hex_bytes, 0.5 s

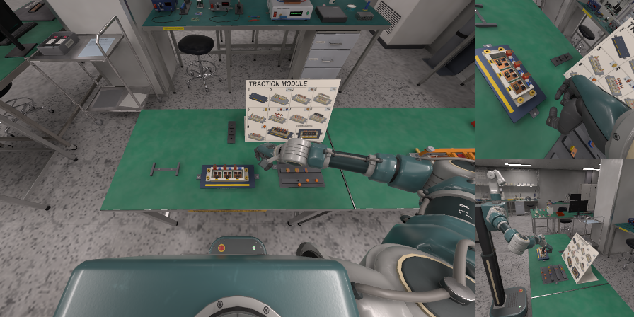R 97 601 317, -10 99 -11, -45 5 89, 9, tips 17 30 106, 18 64 108, 6 44 74, -10 40 66, -22 39 59. Base. Head 0 60. Camera 689, 0 87 50, 100 0 0

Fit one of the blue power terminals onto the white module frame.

65A72B7D076882FC7CE8A800800800800800800800800800800800800800800800800800800800800
